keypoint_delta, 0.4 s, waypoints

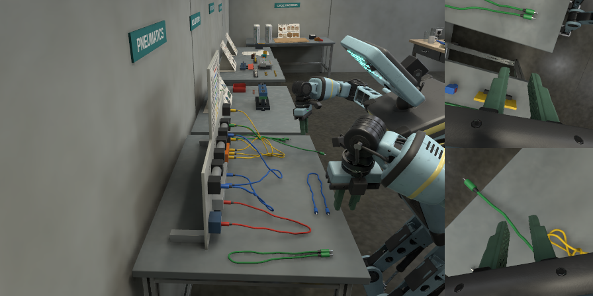R 383 628 1605, 12 99 -9, -55 -1 -84, 26. L 290 484 741, -1 97 25, 100 1 0, 26. Base. Camera 761, -1 40 91, 100 2 0

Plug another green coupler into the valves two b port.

R579538524488499529537500514 L500500500 B500500500
